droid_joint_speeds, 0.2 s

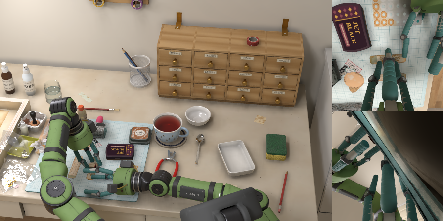R joints 83 -23 -89 59 -81 9 -104, 418 428 33, 9 98 -16, -5 -15 -99, 63. L joints 111 59 -95 55 110 -109 -63, 494 437 28, -3 -31 -95, -90 -40 16, 34. Torso joints 407. Camera -701 36 1315, 75 10 -65, 13 -99 -1

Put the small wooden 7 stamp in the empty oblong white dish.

[0.00, -0.01, 0.00, -0.01, 0.00, 0.00, -0.01, 0.37, -0.01, 0.00, 0.01, -0.01, -0.01, 0.00, 0.00, 0.67, 0.000]
